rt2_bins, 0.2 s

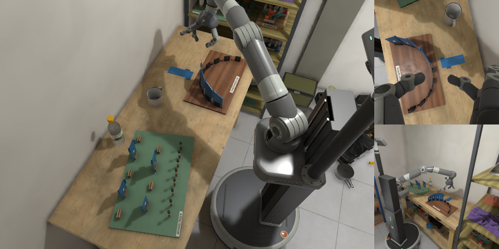R 475 -553 262, 18 30 -94, 88 -48 2, 50, tips 0 -38 164, 30 119 162, 0 35 165, -30 118 163. Base. Camera 361 697 1338, 9 -55 -83, -99 -15 0

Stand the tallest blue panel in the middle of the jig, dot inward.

0 134 128 124 115 135 154 161 128 128 128 128 126 130 128 128 128 128 131 126 128 128 128
